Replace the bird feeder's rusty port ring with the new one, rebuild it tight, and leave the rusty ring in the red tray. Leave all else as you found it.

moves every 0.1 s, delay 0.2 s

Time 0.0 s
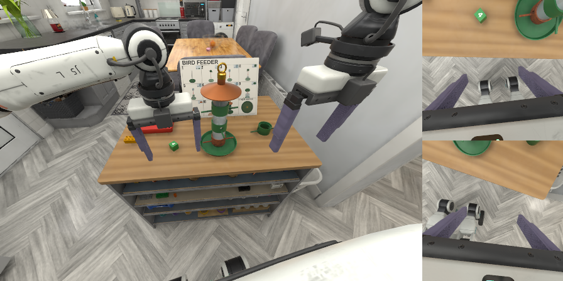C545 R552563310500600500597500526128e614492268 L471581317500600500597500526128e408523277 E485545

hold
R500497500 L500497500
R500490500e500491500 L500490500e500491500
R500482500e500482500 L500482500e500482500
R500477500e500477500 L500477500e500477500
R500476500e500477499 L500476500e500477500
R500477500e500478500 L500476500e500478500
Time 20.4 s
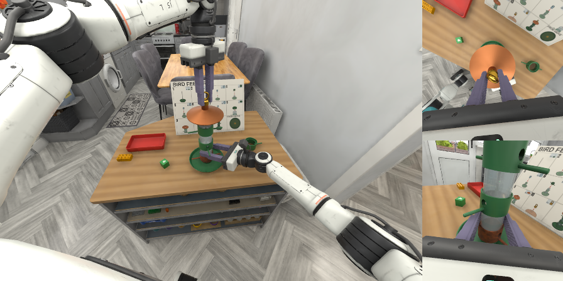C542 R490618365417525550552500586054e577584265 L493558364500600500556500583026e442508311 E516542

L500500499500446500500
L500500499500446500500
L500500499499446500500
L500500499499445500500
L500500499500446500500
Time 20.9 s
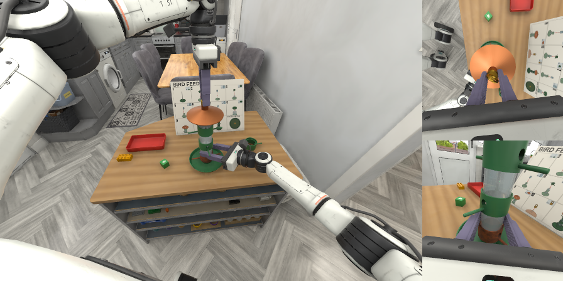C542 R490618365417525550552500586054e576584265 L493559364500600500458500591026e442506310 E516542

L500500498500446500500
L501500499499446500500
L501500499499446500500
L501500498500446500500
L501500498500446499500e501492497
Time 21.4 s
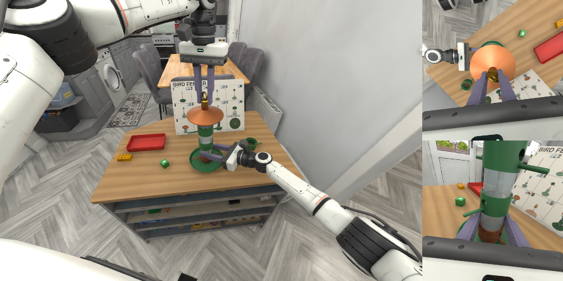C542 R490618365417525550552500586054e577584265 L493558364500600500401500511026e443505309 E516542

L501500499500446499500
L502500499500446499500
L502500499500446499500
L502500499500446499500
L502500499500446499500
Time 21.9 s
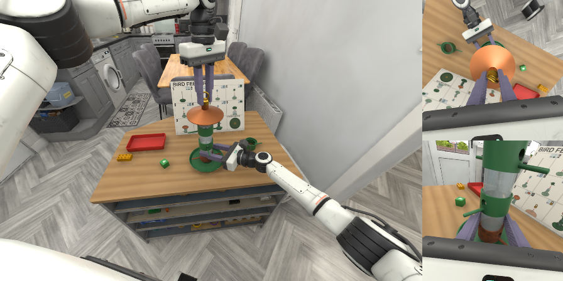C542 R490618365417525550552500586054e577584265 L492558364500600500439500421026e444501308 E516542

L502500499500446499515
L502500500500446499500
L502500500500450500500
L502500500500469500500
hold
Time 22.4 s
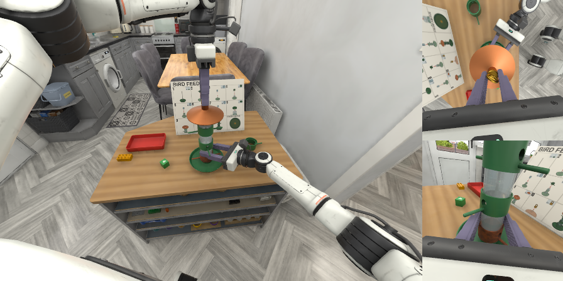C542 R490618365417525550552500586054e577584265 L492558364500600500535500406027e445500307 E516542

hold
hold
hold
hold
L500500500500522500500
L500500500500544500500
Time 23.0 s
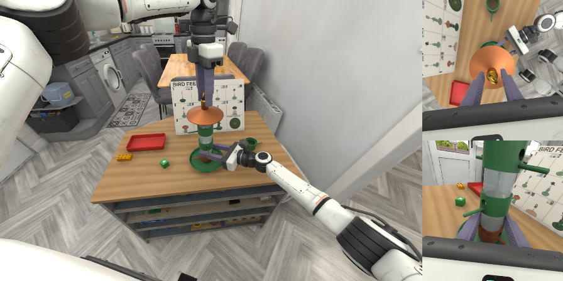C542 R490618365417525550552500586054e577584265 L493558364500600500551500414041e445499306 E516542

L500500500500553500500
L500500500500554500500
L500501500500554500500e498502501
L500501500500553500500
L500500500500553500500
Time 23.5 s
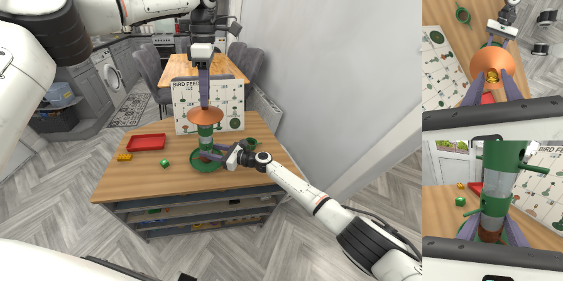C542 R490618365417525550552500586054e577584265 L493558364500600500471500404041e444501308 E516542

L500500500500553500500
L500500500500554500500
L500500500500554500500
L500500500500553500500
L500500500500553500500
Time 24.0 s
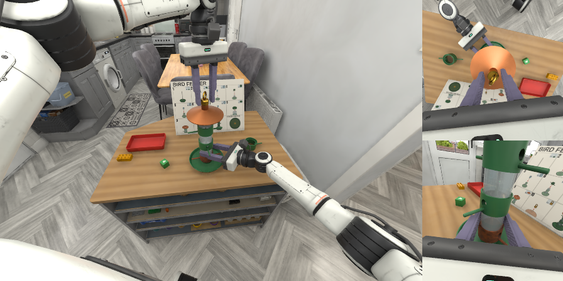C542 R490618365417525550552500586054e576584265 L493558363500600500403500474041e443504309 E516542

L500500500500553500500
L500500500500554500500
L500500500500554500500
L500500500500553500500e500501500
L500500500500553500500
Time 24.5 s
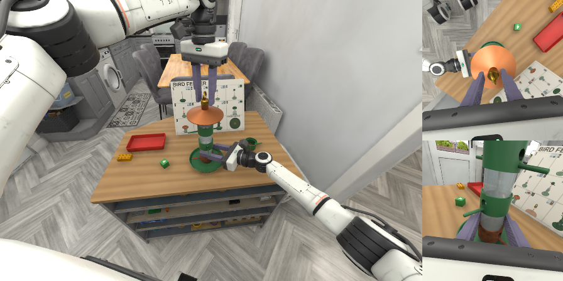C542 R490618365417525550552500586054e576584265 L493558364500600500427500568041e442506310 E516542

L500500500500553500500
L500501500499554500500
L500500500500554500500
L500500500500553500500
L499500500500553500500
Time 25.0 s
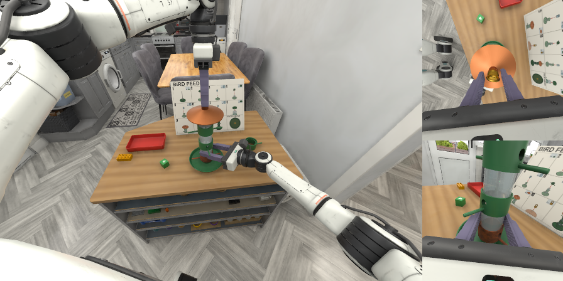C542 R490618365417525550552500586054e577584265 L493558364500600500519500598041e442508311 E516542

L500501500500553500500
L500500500500554500500
L500500500500554500500e501500501
L500500500500553500474
L500500500500553500500
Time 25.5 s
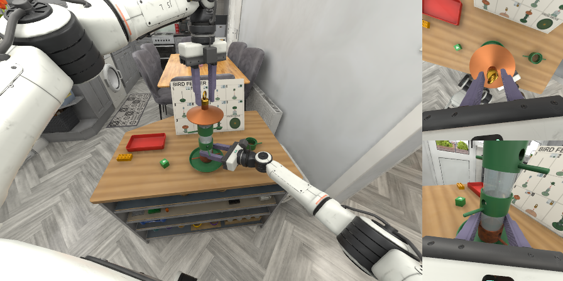C542 R490618365417525550552500586054e577584265 L493558363500600500593500536041e442509311 E516542

L500500501500550500500
L501500500500534500500
L501500500501516500500
L501500500500506500500
L501500500500498500500
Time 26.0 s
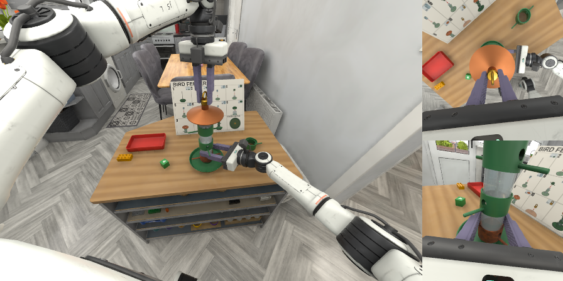C542 R490618365417525550552500586054e577584265 L492558364500600500590500457026e441510312 E516542

L502500500500477500500
L501500500500456500500
L501500500500447500500
L501500500500446500500
L501500500500446500500e502494498
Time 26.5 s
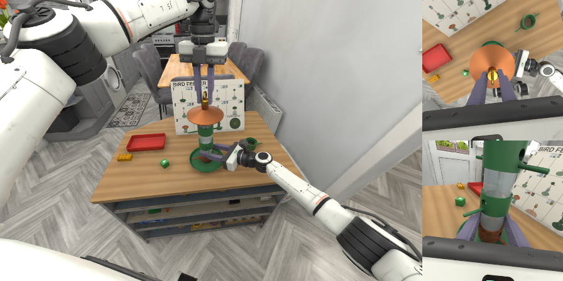C542 R490618365417525550552500586054e577584265 L492558364500600500600500497026e442510312 E516542

L501500500500446500500
L501500500500446500500
L500500500500446500500
L500500500500446500500
L500500500499446500500
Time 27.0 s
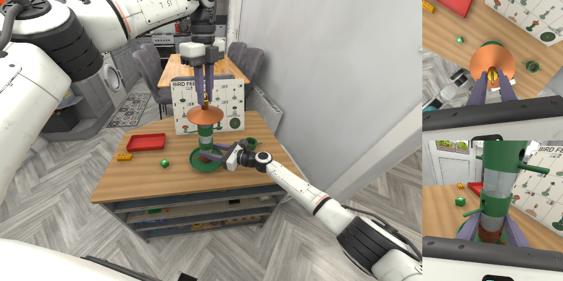C542 R490618365417525550552500586054e577584265 L493558364500600500555500584026e442508311 E516542

L500500499499446500500
L500500499500446500500
L500500499500446500500
L500500499499446500500e502494497
L500500499499445500500
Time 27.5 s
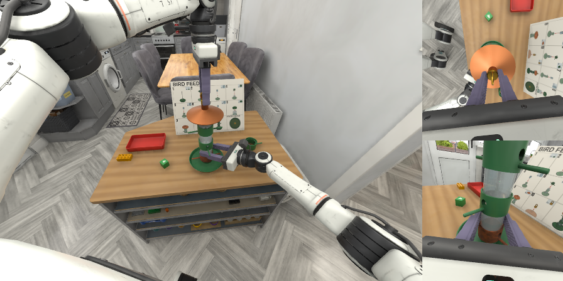C542 R490618365417525550552500586054e577584265 L493558364500600500458500591026e442506310 E516542

L501500499500446500500
L501500498500446500500
L501500498500446500500
L501500499500446499500
L501500499499446499500
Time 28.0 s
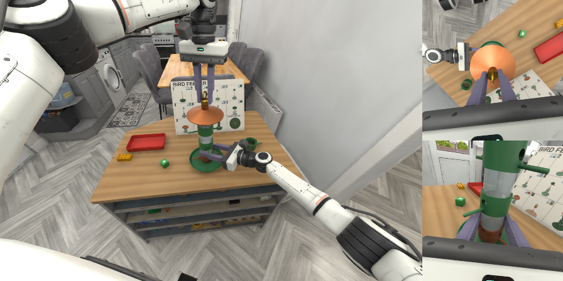C542 R490618365417525550552500586054e577584265 L493558364500600500401500510026e443504309 E516542

L501500499499446499500
L502500499500446500500
L502500499500446500500e502493496
L501500499500446500500
L501500499500446500500
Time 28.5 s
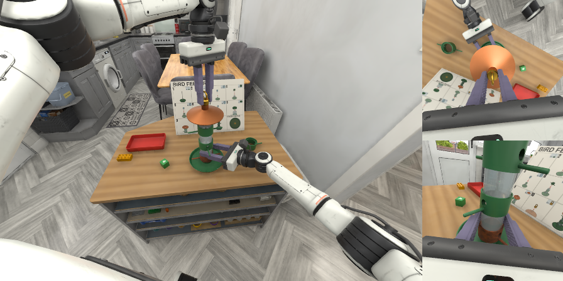C542 R490618365417525550552500586054e577584265 L493558364500600500439500421026e444502308 E516542

L502500499500446500514
L502500499500446500500
L502500500500450500500
L501500500500469500500
L499500500500489500500
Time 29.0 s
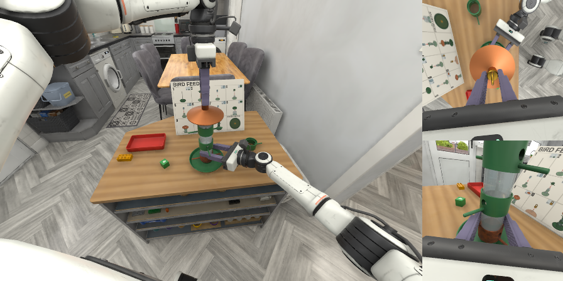C542 R490618365417525550552500586054e576584265 L493558364500600500535500406040e445500307 E516542

hold
hold
hold
hold
L500500501500522500500
L500500501500545500500
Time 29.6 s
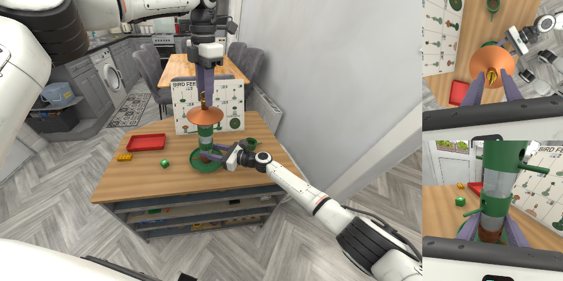C542 R490618365417525550552500586054e576584265 L493558363500600500552500415040e445499306 E516542

L500500500500553500500
L500500500500554500500
L500500500500554500500
L500500500500553500500e499503501
L500501500500553500500
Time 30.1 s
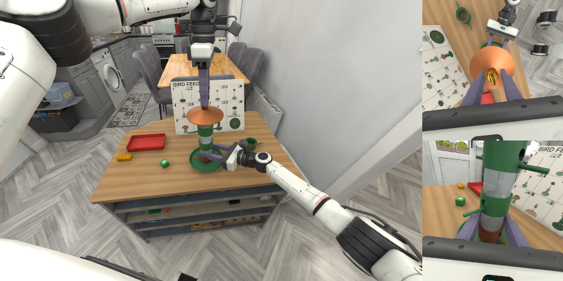C542 R490618365417525550552500586054e576584265 L493558364500600500471500404040e444502308 E516542

L500500500500554500500
L500500500500554500500
L500500500500553500500
L500500500500553500500
L500500500500554500500
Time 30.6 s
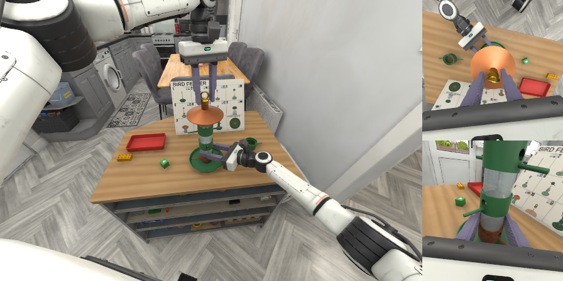C542 R490618365417525550552500586054e577584265 L493558364500600500403500474040e443504309 E516542

L500501500500554499500e498501501
L500500500500554500500
L500500500500553500500
L500500500500553500500
L500500501500554500500
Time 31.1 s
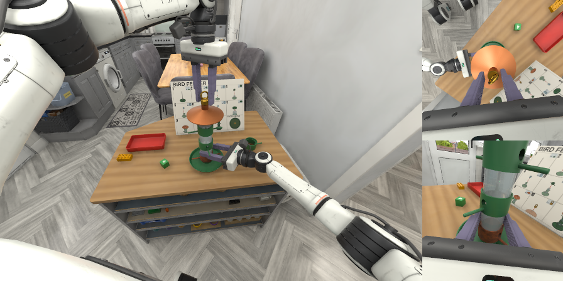C542 R490618365417525550552500586054e577584265 L493558363500600500427500568040e443506310 E516542

L500500500500554500500
L500501500500553500500
L500500500500553500500
L500500500500554500500
L500500500500554500500
